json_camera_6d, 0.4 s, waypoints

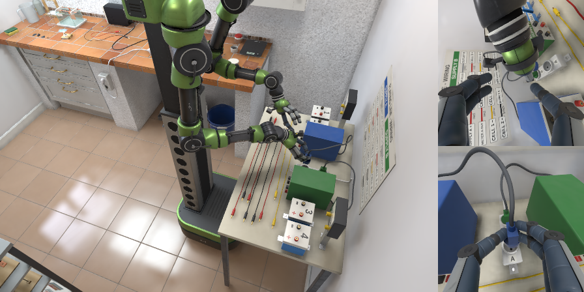R 410 45 1323, 73 67 15, -44 63 -64, 10, tips 0 -12 144, 12 15 146, -12 15 146. L 351 -96 1323, 43 83 -35, -3 41 91, 64, tips 0 41 146, 12 -39 147, -12 -40 147. Base. Camera 1180, -4 -65 -76
{"right": {"position": [0.410, 0.045, 1.323], "rotation": [0.521, -0.398, -0.755, -0.444, 0.630, -0.637], "gripper": 0.010, "thumb": [0.000, -0.012, 0.144], "index": [0.012, 0.015, 0.146], "middle": [-0.012, 0.015, 0.146]}, "left": {"position": [0.351, -0.096, 1.323], "rotation": [-0.904, 0.378, -0.200, -0.032, 0.405, 0.914], "gripper": 0.064, "thumb": [0.000, 0.041, 0.146], "index": [0.012, -0.039, 0.147], "middle": [-0.012, -0.040, 0.147]}, "base": [0.000, 0.000, 0.000]}

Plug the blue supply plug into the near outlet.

{"right": {"position": [0.413, 0.051, 1.328], "rotation": [0.517, -0.399, -0.757, -0.449, 0.627, -0.637], "gripper": 0.000, "thumb": [0.000, 0.011, 0.131], "index": [0.012, -0.008, 0.136], "middle": [-0.012, -0.007, 0.136]}, "left": {"position": [0.350, -0.096, 1.323], "rotation": [-0.908, 0.369, -0.200, -0.036, 0.407, 0.913], "gripper": 0.064, "thumb": [0.000, 0.041, 0.146], "index": [0.012, -0.040, 0.147], "middle": [-0.012, -0.040, 0.147]}, "base": [0.000, 0.000, 0.000]}
